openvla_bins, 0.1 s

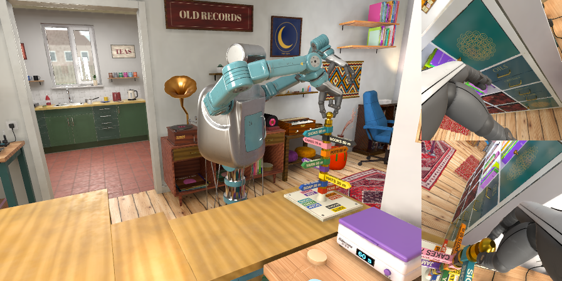R 469 -103 980, 3 97 26, 100 -5 6, 12, tips 15 28 124, 15 65 125, 7 45 64. L 639 -294 1247, 3 96 26, -80 -13 58, 96, tips 15 12 123, 21 -106 124, 4 -106 125. Base. Camera 559, -3 -96 -26

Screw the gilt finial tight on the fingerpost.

128 128 128 130 166 138 0 128 128 128 128 128 128 128 128 128 128 128 128 128 128 128 255 128 128 128 128 128 128 128 128 128 128 128 128
